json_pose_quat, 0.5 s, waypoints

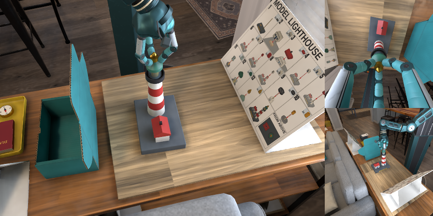R 156 -501 277, 0 0 -100, -99 -11 0, 21, tips 0 -18 152, 16 9 152, -17 10 152. Base. Camera 343 -1026 792, -18 57 -80, 96 29 -1
{"arm": {"position": [0.156, -0.501, 0.277], "rotation": [0.001, 0.746, -0.666, -0.001], "gripper": 0.021, "thumb": [0.000, -0.018, 0.152], "index": [0.016, 0.009, 0.152], "middle": [-0.017, 0.010, 0.152]}, "base": [0.000, 0.000, 0.000]}

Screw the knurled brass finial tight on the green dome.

{"arm": {"position": [0.157, -0.502, 0.278], "rotation": [-0.001, 0.831, -0.557, 0.000], "index": [0.016, 0.010, 0.152]}, "base": [0.000, 0.000, -0.001]}
